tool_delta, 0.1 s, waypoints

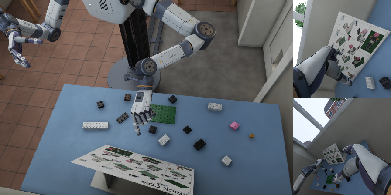R -548 662 643, 93 19 -30, -31 3 -95, 96, tips 15 -12 123, 21 106 124, 4 106 125, -13 107 122, -28 104 102. L -76 811 357, 28 84 -47, 50 30 82, 72, tips 15 12 123, 15 -105 124, 6 -44 75, -10 -40 66, -21 -39 60. Base. Camera 1002, -8 86 51, 100 9 0

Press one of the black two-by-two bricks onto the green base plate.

R500500500 L529554534467515494501t500500500i500500501m500500501r500500500l500500500 B500500500
